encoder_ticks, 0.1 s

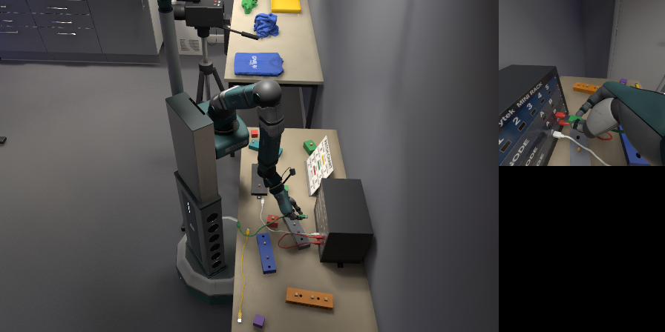R joints 85 45 137 -53 62, 137 -468 175, 57 -39 -72, -64 -76 -9, 1, tips 15 36 124, 16 58 125, 6 45 63. Torso joints 836. Base. Camera -560 -1088 1423, 39 56 -73, 83 -56 2
3016,2562,3603,1448,2754,1,15,36,124,16,58,125,6,45,63,836,0,0,2048

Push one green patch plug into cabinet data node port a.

3001,2685,3527,1356,2732,0,20,65,111,22,28,109,6,45,63,836,0,0,2048
